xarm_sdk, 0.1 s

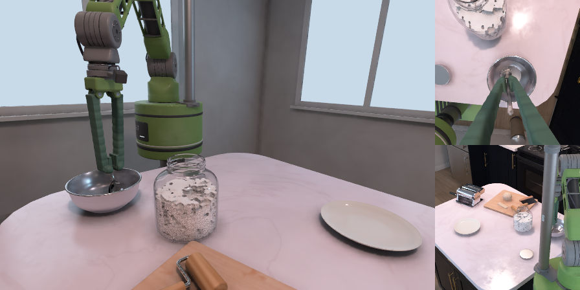R 475 464 113, 1 -2 -100, 97 26 0, 6. Camera 643 1084 324, -63 -73 -26, -76 65 2
arm.set_servo_cartesian([474.9, 463.7, 113.5, 179.9, 1.1, 104.8])
arm.set_gripper_position(34)

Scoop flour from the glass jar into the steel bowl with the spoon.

arm.set_servo_cartesian([474.0, 467.2, 114.4, 179.4, 3.6, 104.8])
arm.set_gripper_position(1)
